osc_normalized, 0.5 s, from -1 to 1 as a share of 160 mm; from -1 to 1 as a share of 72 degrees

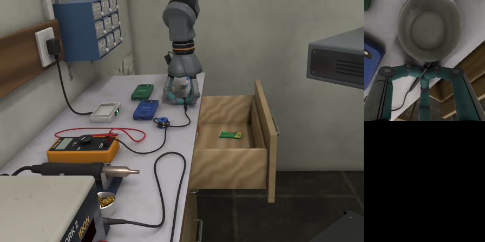R 497 286 186, 0 0 -100, -61 -79 0, 3, tips 0 -15 132, 7 4 131, -5 4 131. Camera -267 898 552, 73 -56 -39, -63 -77 -7

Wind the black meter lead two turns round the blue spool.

[0.009, 0.122, 0.152, -0.051, -0.087, 0.201, 1.00, 0.000, 0.000, 0.000, 0.000, 0.000, 0.000, 0.000, 0.000, 0.000]
